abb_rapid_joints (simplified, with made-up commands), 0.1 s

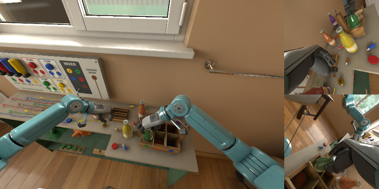R joints 45 19 -54 100 68 -75 -46, 392 16 142, 10 7 -99, -22 97 4, 36, tips 15 22 124, 21 72 125, 4 72 125. L joints 23 51 -30 106 64 -58 -18, 447 258 103, 0 0 -100, -69 72 0, 14, tips 15 -32 125, 21 -61 126, 4 -61 126. Torso joints 378. Base. Camera 127 12 639, 72 10 -69, 14 -99 0
T_ROB_R: MoveAbsJ [45.0,18.8,-54.1,100.0,68.0,-75.0,-45.6], v10, fine, tool0;
T_ROB_R: g_MoveTo 35.5;
T_ROB_R: Set_thumb [15.1,21.6,124.4];
T_ROB_R: Set_index [21.5,72.3,125.4];
T_ROB_R: Set_middle [4.3,71.8,125.1];
T_ROB_L: MoveAbsJ [22.7,51.4,-29.9,105.7,64.2,-58.3,-18.3], v10, fine, tool0;
T_ROB_L: g_MoveTo 13.7;
T_ROB_L: Set_thumb [15.2,-32.5,124.5];
T_ROB_L: Set_index [21.1,-61.3,125.7];
T_ROB_L: Set_middle [4.5,-60.9,125.6];
Set_torso [378.3];
Set_base [0.0,0.0,0.0];

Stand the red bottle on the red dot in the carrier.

T_ROB_R: MoveAbsJ [46.2,19.0,-53.4,101.6,68.6,-76.5,-43.7], v80, fine, tool0;
T_ROB_R: g_MoveTo 35.3;
T_ROB_R: Set_thumb [15.5,21.1,124.3];
T_ROB_R: Set_index [21.4,72.9,125.6];
T_ROB_R: Set_middle [4.1,72.1,125.1];
T_ROB_L: MoveAbsJ [23.9,52.2,-29.3,104.4,66.5,-59.0,-20.0], v60, fine, tool0;
T_ROB_L: g_MoveTo 25.1;
T_ROB_L: Set_thumb [15.2,-25.0,124.5];
T_ROB_L: Set_index [21.1,-68.8,125.7];
T_ROB_L: Set_middle [4.5,-68.9,125.6];
Set_base [0.0,0.2,0.0];
